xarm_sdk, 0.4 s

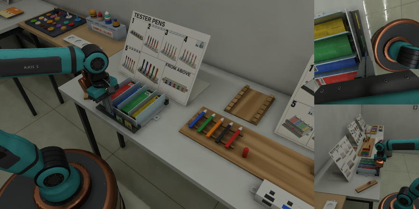R 356 -48 56, 2 -8 -100, -96 -29 0, 1. Base. Camera 155 -769 734, 37 63 -68, 84 -54 -5
arm.set_servo_cartesian([355.9, -48.1, 56.1, 179.9, -5.0, -73.3])
arm.set_gripper_position(8)
base.move(0.0, 0.0, 0.0)

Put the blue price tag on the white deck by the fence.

arm.set_servo_cartesian([357.2, -46.7, 54.2, 180.0, -5.1, -73.4])
arm.set_gripper_position(0)
base.move(-0.1, 0.1, 0.0)
